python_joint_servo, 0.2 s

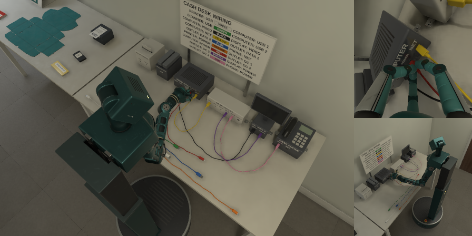R joints -29 8 96 114 31 62, 603 170 54, 77 1 -64, -64 -2 -77, 1, tips 0 0 146, 11 7 152, -11 6 152. Torso joints 595. Base. Camera -162 -403 1292, 40 35 -85, 63 -77 -3
arm.servo_j([-0.504, 0.138, 1.681, 1.997, 0.534, 1.076])
arm.gripper.move(0.001)
arm.move_thumb(0.000, 0.000, 0.146)
arm.move_index(0.011, 0.007, 0.152)
arm.move_middle(-0.011, 0.006, 0.152)
torso.move(0.595)
base.move(0.000, 0.000, 0.000)

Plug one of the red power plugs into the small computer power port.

arm.servo_j([-0.500, 0.144, 1.671, 1.993, 0.529, 1.081])
arm.gripper.move(0.035)
arm.move_thumb(0.000, 0.018, 0.131)
arm.move_index(-0.029, -0.016, 0.113)
arm.move_middle(0.028, -0.016, 0.114)
